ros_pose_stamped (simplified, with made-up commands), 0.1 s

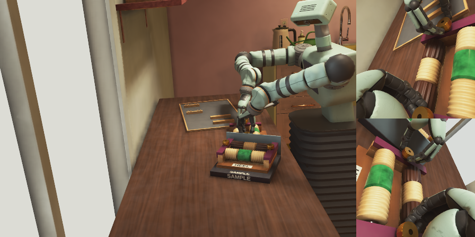R 431 118 70, -1 -1 -100, 58 82 -1, 19, tips 12 24 104, 20 56 105, 5 54 105. L 442 284 69, -2 1 -100, -71 70 2, 19, tips 14 -21 104, 20 -52 105, 5 -54 105. Base. Camera 610 1730 625, 7 -95 -31, -100 -5 -8
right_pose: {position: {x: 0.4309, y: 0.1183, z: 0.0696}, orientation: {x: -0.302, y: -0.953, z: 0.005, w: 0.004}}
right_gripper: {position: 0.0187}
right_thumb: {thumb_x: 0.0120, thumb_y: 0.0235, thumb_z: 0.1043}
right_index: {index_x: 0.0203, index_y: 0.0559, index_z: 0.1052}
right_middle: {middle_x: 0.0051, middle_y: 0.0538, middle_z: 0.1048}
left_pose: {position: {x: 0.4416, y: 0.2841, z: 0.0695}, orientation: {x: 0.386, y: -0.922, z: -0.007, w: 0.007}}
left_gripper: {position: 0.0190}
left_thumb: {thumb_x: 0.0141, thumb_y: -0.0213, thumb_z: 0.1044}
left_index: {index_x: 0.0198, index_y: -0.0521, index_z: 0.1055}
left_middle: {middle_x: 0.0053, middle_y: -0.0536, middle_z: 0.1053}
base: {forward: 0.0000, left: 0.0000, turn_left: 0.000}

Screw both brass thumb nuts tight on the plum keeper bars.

right_pose: {position: {x: 0.4306, y: 0.1201, z: 0.0703}, orientation: {x: -0.482, y: -0.876, z: 0.003, w: 0.002}}
right_gripper: {position: 0.0041}
right_thumb: {thumb_x: 0.0147, thumb_y: 0.0383, thumb_z: 0.0998}
right_index: {index_x: 0.0190, index_y: 0.0478, index_z: 0.1031}
right_middle: {middle_x: 0.0049, middle_y: 0.0488, middle_z: 0.1027}
left_pose: {position: {x: 0.4441, y: 0.2842, z: 0.0704}, orientation: {x: 0.198, y: -0.980, z: -0.004, w: 0.005}}
left_gripper: {position: 0.0039}
left_thumb: {thumb_x: 0.0142, thumb_y: -0.0359, thumb_z: 0.1005}
left_index: {index_x: 0.0184, index_y: -0.0437, index_z: 0.1026}
left_middle: {middle_x: 0.0051, middle_y: -0.0461, middle_z: 0.1023}
base: {forward: 0.0001, left: 0.0000, turn_left: 0.000}
